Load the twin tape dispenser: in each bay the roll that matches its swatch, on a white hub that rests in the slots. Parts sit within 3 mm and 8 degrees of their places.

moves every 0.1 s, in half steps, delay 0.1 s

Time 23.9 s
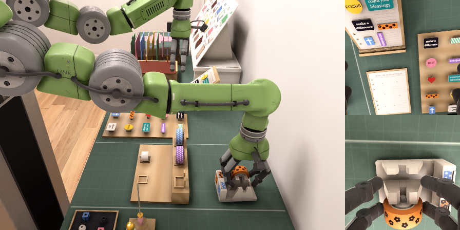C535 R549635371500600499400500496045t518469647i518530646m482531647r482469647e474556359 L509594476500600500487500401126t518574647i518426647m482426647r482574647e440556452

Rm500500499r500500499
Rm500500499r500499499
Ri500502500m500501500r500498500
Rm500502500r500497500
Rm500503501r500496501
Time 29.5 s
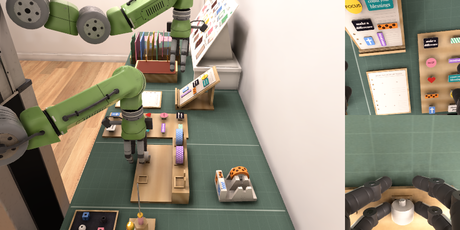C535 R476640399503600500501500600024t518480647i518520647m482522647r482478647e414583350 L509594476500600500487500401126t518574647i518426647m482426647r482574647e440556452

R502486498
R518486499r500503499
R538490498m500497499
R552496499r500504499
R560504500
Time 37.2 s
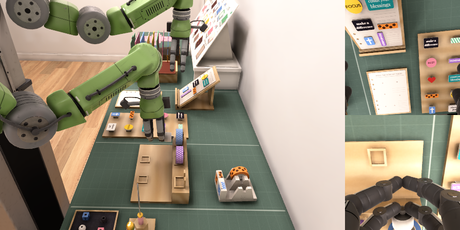C535 R490629409510600500501500600000t518494646i518507646m482509647r482490647e426580360 L509594476500600500487500401126t518574647i518426647m482426647r482574647e440556452

hold
hold
hold
hold
R504500498500502500500
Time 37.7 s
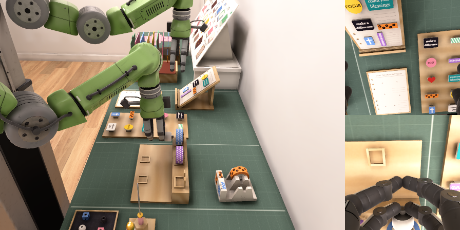C535 R490629409509600500501500600000t518494646i518507646m482509647r482490647e426580360 L509594476500600500487500401126t518574647i518426647m482426647r482574647e440556452

R512500499
R512498501
R508498500
R508498498
R508498498
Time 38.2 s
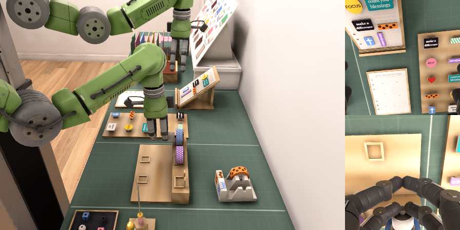C535 R493629409509600500501500600000t518494646i518507646m482509647r482490647e428580361 L509594476500600500487500401126t518574647i518426647m482426647r482574647e440556452

R510498499
R514498499
R514500497
R514500497
R512498499
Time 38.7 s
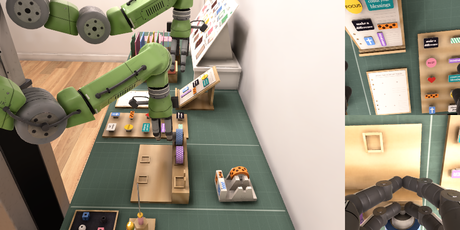C535 R496629409509600500501500600000t518494646i518507646m482509647r482490647e430580363 L509594476500600500487500401126t518574647i518426647m482426647r482574647e440556452

R508498498i500497499
Rt500494500i500505500m500502499r500499499
Rt500480501i500519501m500516500r500484500
R498498500t500472501i500528501m500526500r500475500
Rt500476500i500525500m500524500r500476500
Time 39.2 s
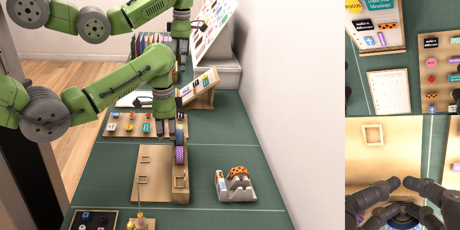C535 R499629409509600500501500600009t518487646i518512646m482513646r482487647e432579363 L509594476500600500487500401126t518574647i518426647m482426647r482574647e440556452

hold
Ri500507500
Rt500499500
hold
R498498498500500502500
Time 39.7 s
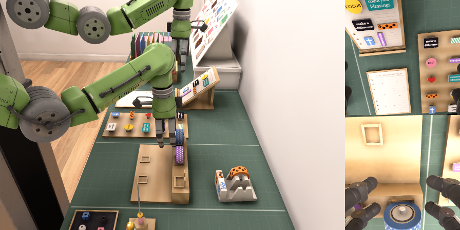C535 R499629409509600500501500600058t518463646i518537647m482537647r482463647e432579364 L509594476500600500487500401126t518574647i518426647m482426647r482574647e440556452

R496498498500500504500
R496498498502500506500
R498498498502500506500
R498498500500500506500
R496498500500500506500
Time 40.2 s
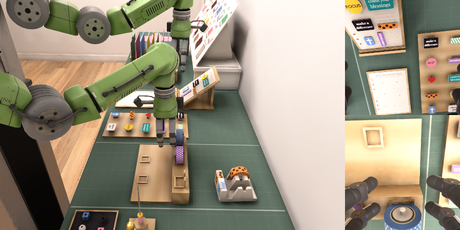C535 R498629409505600500501500600058t518463646i518537647m482537647r482463647e433578364 L509594476500600500487500401126t518574647i518426647m482426647r482574647e440556452

R496498498500500506500
R498498498500500506500
R508498498
R518498497
R522498497
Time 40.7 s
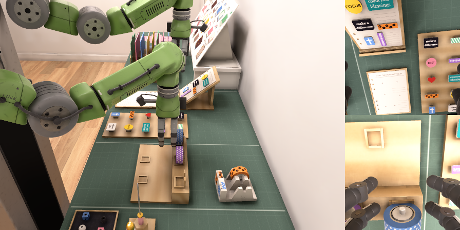C535 R499628409500600500501500600058t518463646i518537647m482537647r482463647e436577365 L509594476500600500487500401126t518574647i518426647m482426647r482574647e440556452

R520498497
R510498499
hold
hold
hold
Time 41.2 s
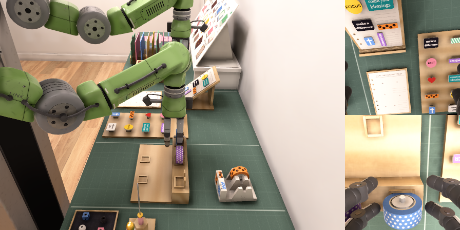C535 R503628409500600500501500600058t518463646i518537647m482537647r482463647e439576367 L509594476500600500487500401126t518574647i518426647m482426647r482574647e440556452

Rt500503500i500497500m500497500r500503500
Rt500505500i500495500m500495500r500505500
Rt500505500i500495500r500505500
Rt500505500i500495500m500495500r500505500
Rt500506499i500491498m500492498r500508498
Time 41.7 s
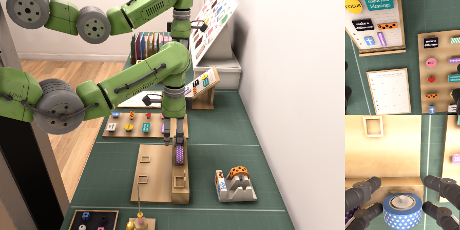C535 R503628409500600500501500600049t518468646i518533647m482533647r482467647e439576367 L509594476500600500487500401126t518574647i518426647m482426647r482574647e440556452

Rt500512498i500482496m500482496r500518496
R498496498t500513496i500480494m500478494r500522494
R498478498t500496501i500505501m500499500r500501500
R496458500500498500500m500500501r500501501
R496448498500490500500
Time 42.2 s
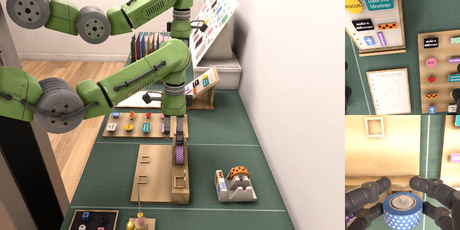C535 R503625409500600500501500600028t518476645i518520644m482531646r482469646e439576367 L509594476500600500487500401126t518574647i518426647m482426647r482574647e440556452

R498444494500482500500m500498500
R509448482500466500500
R524456469500452500500m500497499
R541476450500444500500m500496499r500503499e521468489 Le500502500
R554498435500442500500
